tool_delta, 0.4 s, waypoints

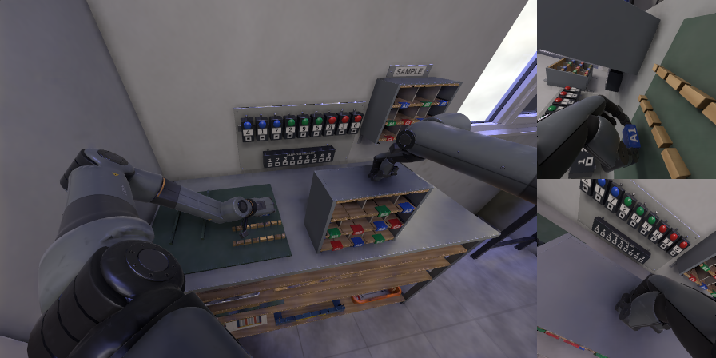R 357 365 451, -2 99 -16, -5 16 99, 0, tips 37 65 99, 25 45 63, 6 40 65, -13 37 59. L -15 598 539, -5 81 59, -96 12 -26, 18, tips 16 -22 123, 25 -68 125, 6 -44 65, -13 -41 57. Base. Head 37 38. Camera 645, 0 61 79, 100 0 0

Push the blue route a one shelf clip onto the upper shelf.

R497502526506499500500t500486515i500500501m500500500r500500501 L557462432497494493485t501489498i499510498m500499498r500499499 B500500500
